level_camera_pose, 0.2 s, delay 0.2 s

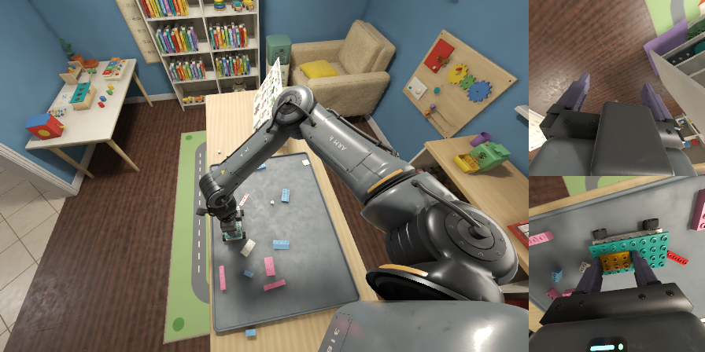R -126 752 246, 0 100 0, -14 0 99, 53. L -389 734 -542, 0 100 0, 58 0 82, 94. Base. Head -55 58. Camera 832, 0 85 53, 100 0 0
R468688312500600500486500599053 L403684114500600500558500582094 B500500500 E500500

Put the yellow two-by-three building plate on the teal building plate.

R468685311500600500486500599053
